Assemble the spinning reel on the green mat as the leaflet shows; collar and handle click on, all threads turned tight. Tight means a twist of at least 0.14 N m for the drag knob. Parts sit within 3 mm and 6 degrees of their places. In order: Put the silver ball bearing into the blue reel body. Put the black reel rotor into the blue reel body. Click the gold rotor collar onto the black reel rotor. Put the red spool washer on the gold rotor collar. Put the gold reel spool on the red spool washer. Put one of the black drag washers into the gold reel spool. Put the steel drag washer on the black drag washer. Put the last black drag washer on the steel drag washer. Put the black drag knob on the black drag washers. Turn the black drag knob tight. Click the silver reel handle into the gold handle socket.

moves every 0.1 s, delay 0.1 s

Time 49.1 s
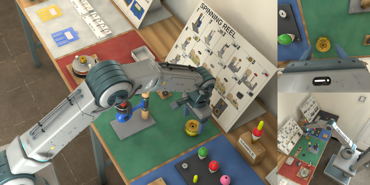C552 R551784439500600500450500586076e484683401

R500512499
R500506500
R500502500
hold
R499500500500500501460
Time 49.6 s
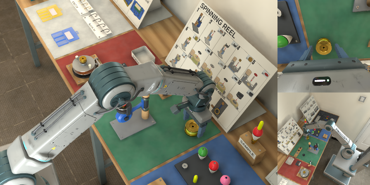C552 R551788439500600500450500586076e485685401

R500500500500500501460
R500500500500500500460
R500500500500500499490
R500500500500500500490
R500500500500500500490
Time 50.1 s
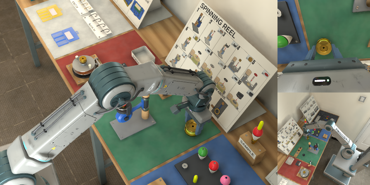C552 R551787439500600500450500586052e485685401

hold
hold
hold
hold
R500490500
R498479500
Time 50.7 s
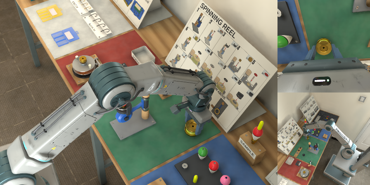C552 R551786439500600500450500586052e485684401

R490465500
R480458501
R472455502
R467456502
R464459502
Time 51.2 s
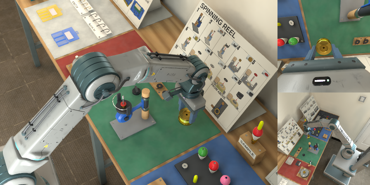C552 R542768440501600500450500586052e476674398

R462460503
R460462503
R459463503
R458464503
R458465503
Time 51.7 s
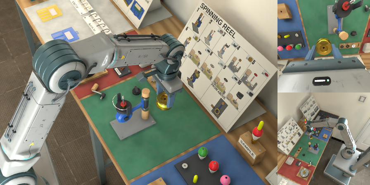C552 R522748441501600500450500586052e457658393

R457466503
R455469503
R454476503
R456485503
R466501502
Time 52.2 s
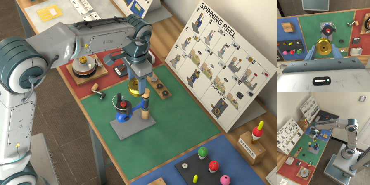C552 R498733442501600500450500586052e438649386

R476514501
R487519501
R495515501
R499508500
hold
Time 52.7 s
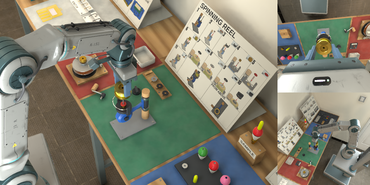C552 R489739443500600500450500586052e433648384

hold
hold
hold
R500502500
R500504500
R500506500
